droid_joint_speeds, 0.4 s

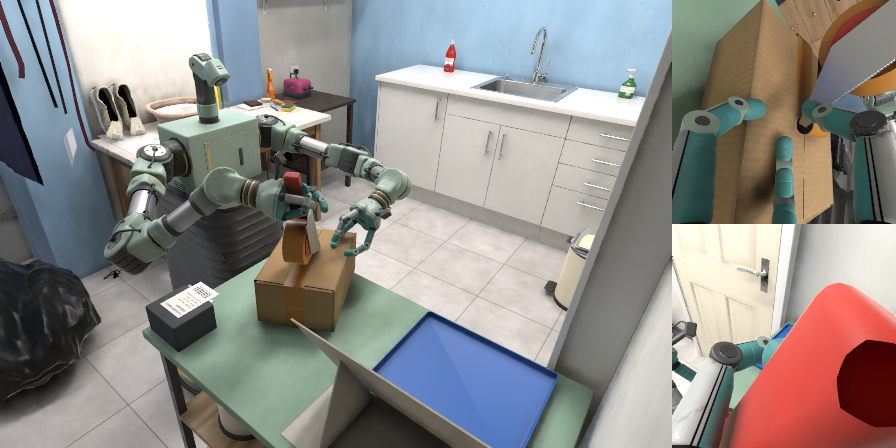R joints 72 42 -43 103 65 -56 152, 687 -177 1107, 87 47 -11, 41 -84 -37, 21, tips 0 0 136, -14 -11 92, 32 -19 84. L joints 81 16 -67 53 -76 83 -91, 625 -53 932, -8 -89 -45, -4 -45 89, 39, tips 0 28 147, 25 -14 146, -23 -13 146. Torso joints 217. Base. Camera 1230 -787 1544, -56 66 -50, 76 65 1

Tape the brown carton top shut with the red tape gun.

[-0.13, -0.43, 0.17, 0.40, -0.25, -0.73, 0.49, 0.96, 0.000, 0.000, 0.003, 0.000, 0.000, 0.000, 0.000, 0.000, 0.000, 0.00, 0.00, 0.00, 0.00, 0.00, 0.00, 0.00, 0.56, 0.000, 0.000, 0.000, 0.001, -0.003, 0.001, -0.001, -0.003, 0.001, 0.002, 0.000, 0.000, 0.000]
